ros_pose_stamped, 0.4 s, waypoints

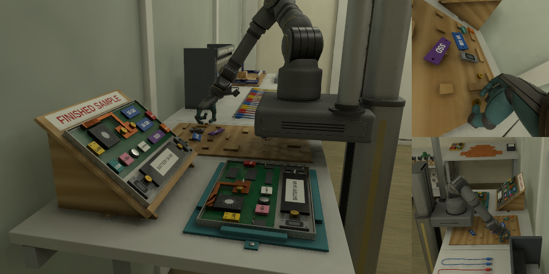R 394 -160 773, 0 0 -100, 76 65 0, 12, tips 14 22 90, 14 57 92, 5 36 62. Base. Camera 91 1098 1124, 22 -93 -30, -97 -23 -1
pose: {position: {x: 0.3944, y: -0.1598, z: 0.7731}, orientation: {x: -0.420, y: -0.908, z: -0.001, w: 0.001}}
gripper: {position: 0.0119}
thumb: {thumb_x: 0.0145, thumb_y: 0.0221, thumb_z: 0.0905}
index: {index_x: 0.0142, index_y: 0.0568, index_z: 0.0919}
middle: {middle_x: 0.0051, middle_y: 0.0363, middle_z: 0.0623}
base: {forward: 0.0000, left: 0.0000, turn_left: 0.000}

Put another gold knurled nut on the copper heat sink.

pose: {position: {x: 0.3937, y: -0.1598, z: 0.7681}, orientation: {x: -0.420, y: -0.908, z: -0.001, w: 0.001}}
thumb: {thumb_x: 0.0146, thumb_y: 0.0214, thumb_z: 0.0913}
index: {index_x: 0.0142, index_y: 0.0565, index_z: 0.0918}
middle: {middle_x: 0.0051, middle_y: 0.0363, middle_z: 0.0625}
